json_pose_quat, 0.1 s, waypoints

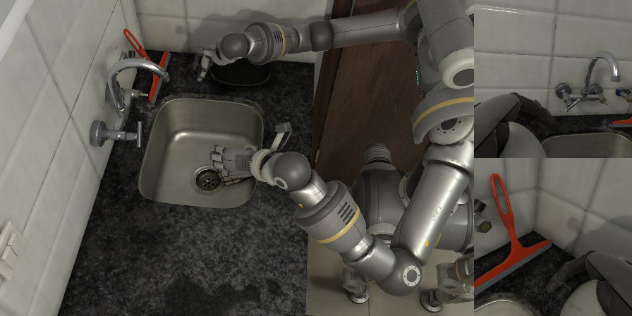R 810 -126 939, 42 24 -88, 32 -94 -10, 39, tips 13 14 104, 18 65 106, 4 65 106, -11 65 102, -23 67 92. L 649 261 1109, 14 -71 -69, -98 -17 -2, 70, tips 13 2 105, 18 -80 105, 3 -81 105, -10 -81 102, -23 -81 89. Camera 570 877 1978, 7 -56 -82, -99 -12 0
{"right": {"position": [0.810, -0.126, 0.939], "rotation": [0.089, -0.958, -0.147, -0.231], "gripper": 0.039, "thumb": [0.013, 0.014, 0.104], "index": [0.018, 0.065, 0.106], "middle": [0.004, 0.065, 0.106], "ring": [-0.011, 0.065, 0.102], "little": [-0.023, 0.067, 0.092]}, "left": {"position": [0.649, 0.261, 1.109], "rotation": [0.246, 0.701, -0.594, 0.308], "gripper": 0.070, "thumb": [0.013, 0.002, 0.105], "index": [0.018, -0.080, 0.105], "middle": [0.003, -0.081, 0.105], "ring": [-0.010, -0.081, 0.102], "little": [-0.023, -0.081, 0.089]}}

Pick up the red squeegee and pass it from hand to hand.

{"right": {"position": [0.835, -0.161, 0.955], "rotation": [0.064, -0.950, -0.107, -0.285], "thumb": [0.013, 0.013, 0.104], "index": [0.017, 0.066, 0.105], "ring": [-0.011, 0.064, 0.102]}, "left": {"position": [0.649, 0.262, 1.109], "rotation": [0.250, 0.703, -0.594, 0.302], "little": [-0.024, -0.081, 0.089]}}
